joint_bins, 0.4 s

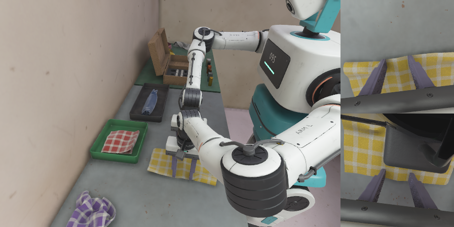R joints 91 -1 -114 89 92 -66 2, 383 57 31, -1 0 -100, 100 -5 -1, 56. L joints 84 41 -109 112 -104 70 161, 389 166 17, 0 0 -100, 100 -5 0, 52. Torso joints 389. Base. Camera 408 623 624, 7 -81 -58, -99 -12 4

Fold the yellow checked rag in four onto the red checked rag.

130 126 123 126 131 133 127 111 131 127 123 127 129 124 129 103 127 128 128 128
